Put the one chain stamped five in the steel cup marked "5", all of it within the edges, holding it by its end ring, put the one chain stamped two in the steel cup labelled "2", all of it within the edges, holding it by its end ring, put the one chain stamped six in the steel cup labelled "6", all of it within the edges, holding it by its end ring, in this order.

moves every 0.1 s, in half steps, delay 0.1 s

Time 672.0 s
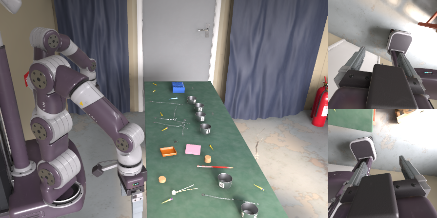C526 R480663416499600500541500409094e427569440 L413669587500600500541500409094e387570538

hold
R500496500 L500496500
R500486500e500488500 L500486500e500488500
R500474500e500474500 L500474500e500474500
R498462499e500462500 L500462500e500462500
R498454499e497458500 L498454499e500458497
R500446500e496456502 L498446499e496456495
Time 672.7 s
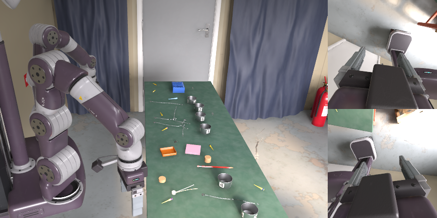C526 R480658416499600500541500409094e426565440 L413664587500600500541500409094e387565537

R500450500e497456500 L500450500e500456497
R500454500e499456502 L500454500e500456500
R500456500e500456500 L500456500e500456500
R500456500e500456500 L499456502e500456500
R498456499e500456500 L499456502e500458500
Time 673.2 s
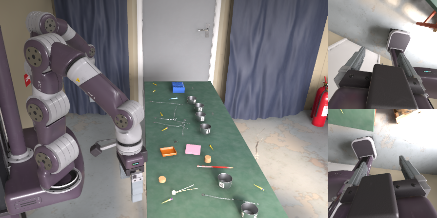C526 R480645416499600500541500409094e426553440 L413651587500600500541500409094e386554536

R498458499e500458500 L498458499e502458501
R500460500e500458500 L498458499e500458500
R500458500e500458500 L500460500e500458500
R500456500e500458500 L500456500e500458500
R500458500e500458500 L500458500e500458500
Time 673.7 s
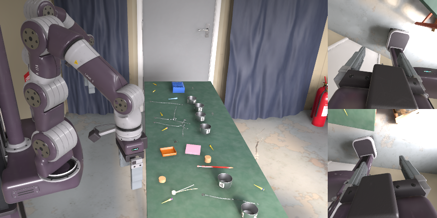C526 R480634416499600500541500409094e426542440 L413640587500600500541500409094e386543537

R500458500e500458500 L498458499e500458500
R497458500e500458500 L500460500e500458500
R497460500e500458500 L500460500e502458501
R500466500e504458498 L500466500e504458505
R500478500e507466498 L498476499e502466507
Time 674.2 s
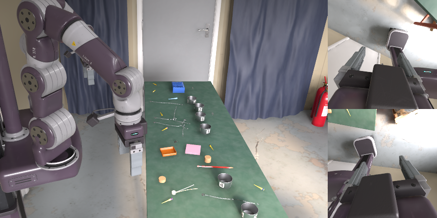C526 R480623416499600500541500409094e426531440 L413629587500600500541500409094e386532537

R500490500
hold
hold
hold
hold
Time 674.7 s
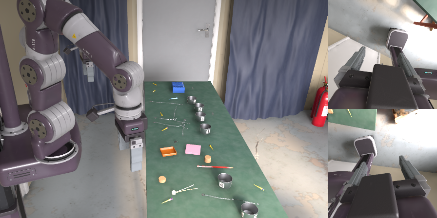C526 R480620416499600500541500409094e427527440 L413626587500600500541500409094e387527538

hold
L500498500 B507503499
B519508499
B532514498
B542519497
B551523496
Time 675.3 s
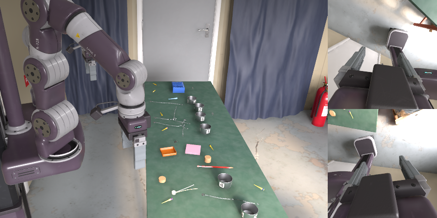C526 R484620420500600501541501409094e432527445 L417625591501600501541501409094e392527543

B556525495
B557526495
B555525496
B549522496
B540518497
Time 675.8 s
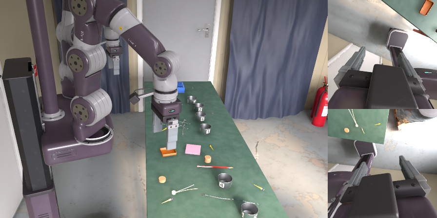C526 R505620443499600500539500408094e452527468 L441626616500600500540500408094e413527566

B529513498
B516507499
B508503499
B512503499
B524507499
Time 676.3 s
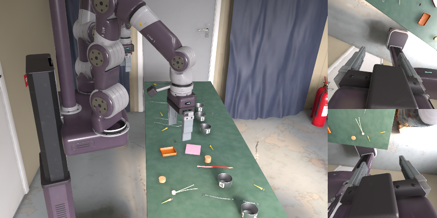C526 R514620453499600500539500408094e461527478 L451626626500600500539500408094e424527576

B537511498
B547514497
B555516497
B561518497
B563519496
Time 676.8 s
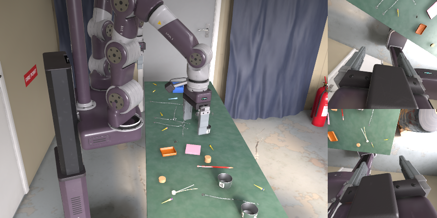C526 R530621465499600500538500407094e478527491 L469626639500600500538500408094e441527590

B562518496
B559517497
B554516497
B545513497
B534510498
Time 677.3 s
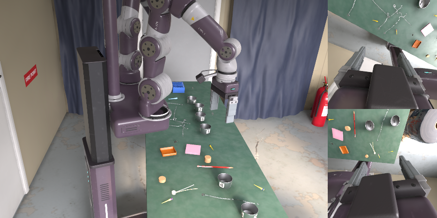C526 R555620485499600500537500407094e502527511 L496626659500600500537500407094e467527610

B522507499
hold
hold
hold
hold
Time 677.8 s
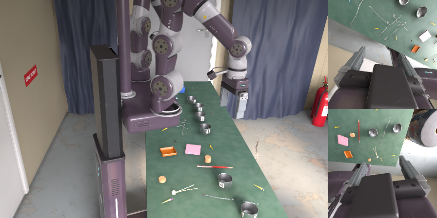C526 R562620491499600500536500407094e510527517 L504626665500600500537500407094e475527616

hold
hold
hold
hold
hold
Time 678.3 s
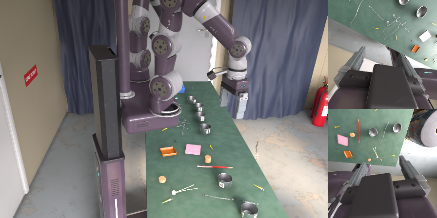C526 R563620491499600500536500407094e510527517 L504626665500600500537500407094e475527617

hold
hold
R500504500500502500460 L502504501500498500460
R500514500500504500460 L503512502500494500460
R500536500500510500460 L506532506500486500460
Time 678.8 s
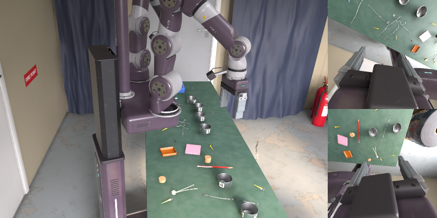C526 R562621490499600500536500407073e510527517 L504626665500600500537500407085e475527617

R500558500500514500475 L509554511500480500474
R500580500500516500500 L516576515500476500500
R499596502500518500500 L519590518500476500500
R499604502498518499500 L521596519501476498500
R500604500498516499500 L521598519501476498500
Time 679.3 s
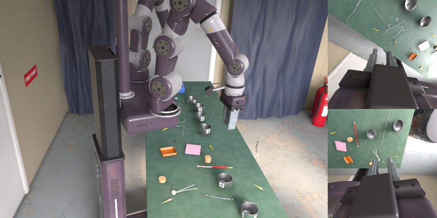C526 R562638490498600501524501403029e521529512 L507642668500600499553500415029e484532630

R498604499499516497500 L519598518503476499500
R498604499499518497500 L519598518503476499500
R498606499499518497500 L521598519501474498500
R498606499498516499500 L520598520501474498500
R497604501498516499500 L520598520503476499500
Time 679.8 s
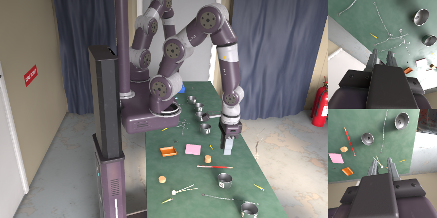C526 R562666491499600501509501400029e543542501 L513669673499600499570500429029e498547650

R497604501499518497500 L521598519503476499500
R498604499499518497500 L519598518501476498500
R498604499499516497500 L518596519501476498500
R498604499499516497500 L518596519501476498500
R498602499499518497500 L518594519503476499500
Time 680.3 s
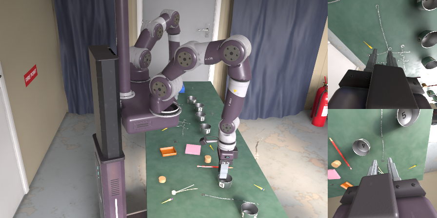C526 R562694491499600501494501400029e561566491 L518695678499600499584500446029e508570664

R498590499498518499500 L518584517503476499500
R497572501498516499500 L514566514502478497500
R497544501499510497500 L508542510502482497500
R498520499499506497500 L503520507501490498500
R499506497 L501506503501496498500
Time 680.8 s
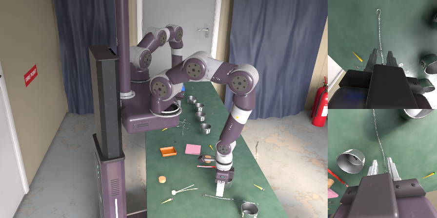C526 R562715491499600500480500402029e569588488 L522715682500600499593500464029e513589669

R498502499
hold
hold
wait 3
R498496499 L498496499
hold
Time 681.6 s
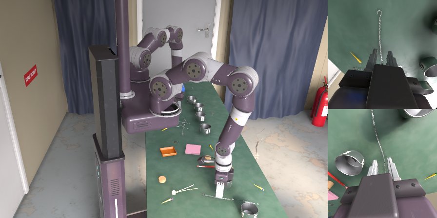C526 R562716491500600500479500402029e569589487 L522716682500600500594500465029e513590670

hold
hold
R484500502 L497500493
R471500505e502506489 L499498483500502500500e499500497
R444498508 L503498459502504501500
R425500512500498500500 L507498435502506501500
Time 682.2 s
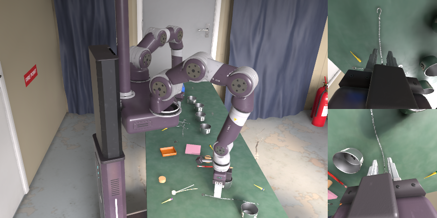C526 R559715492500600500479500402029e569589486 L522715681500600500594500465029e514589669

R433500511 L507500421500506500500
R457498507 L508498426500506500500
R481498504 L505498448500506500500
L503498473
L501500488
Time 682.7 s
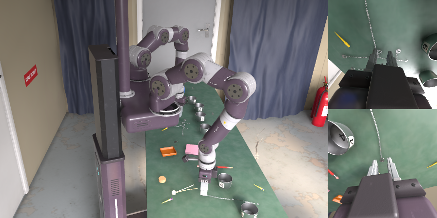C526 R546715494500600500480500402029e565592482 L525715664500600501592500460029e522588660

hold
hold
hold
R497510501500498500493
R497522501
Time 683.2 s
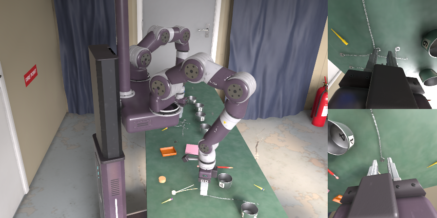C526 R546715494500600500480500402029e565592482 L525715662500600500591500460029e522588660

R497524501500500500500
R498520499
R498514499
R497510501 L497498501
R497502501
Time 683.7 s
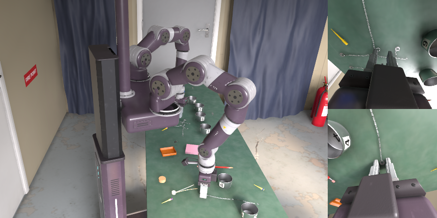C526 R546720494500600500480500402022e566596481 L525715662500600500591500460029e522588660

hold
hold
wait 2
R498500499500500500497
R498502499
hold
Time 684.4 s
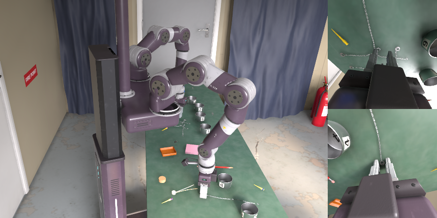C526 R546720494500600500480500402019e566597481 L525715662500600500591500460029e522588660

R497502501500500500497
hold
R498502499500500500497
hold
R498502499500500500497
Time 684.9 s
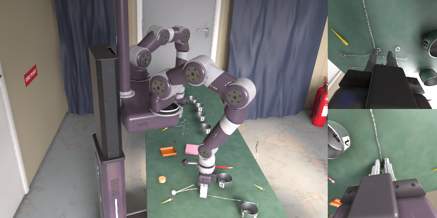C526 R546720494500600500480500402014e566597481 L525715662500600500591500460029e522588660

R501498498
R515478496
R534454492498500499496
R557438487498500499509
R572434485
R581432482
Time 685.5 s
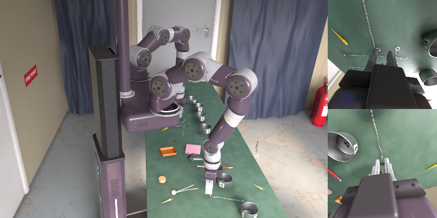C526 R553713492500600499480499402014e567587485 L525715662500600500591500460029e522588660

R583432480503500499500
R584430479
R581428479
R577426481
R573424484
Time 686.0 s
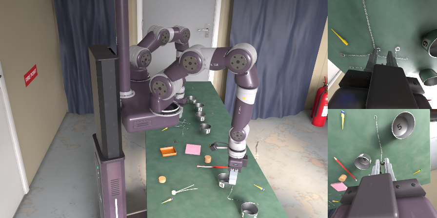C526 R574695487500600500480500402014e565568492 L525715662500600500591500460029e522588660

R573418484
R570414484
R562410486
R549408487
R534404484
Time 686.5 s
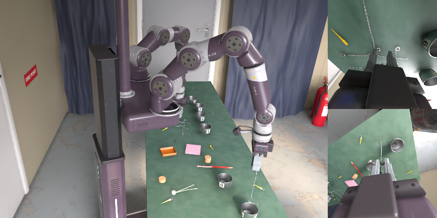C526 R593674483500600500480500402014e561556497 L525715662500600500591500460029e522588660

R519404482
R501414477
R486430474
R473460468
R467486463
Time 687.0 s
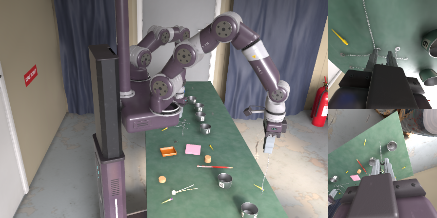C526 R597652478500600500480500402014e551545498 L525715662500600500591500460029e522588660

R463498461
R463498461
R466498465
R470498473
R477498480
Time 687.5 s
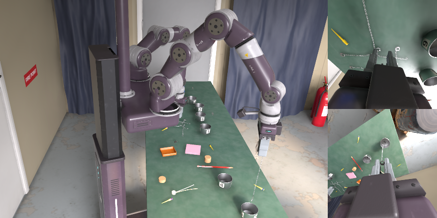C526 R588650468500600501480501402014e546543494 L525715662500600500591500460029e522588660

R483498486
R491500492
hold
hold
hold
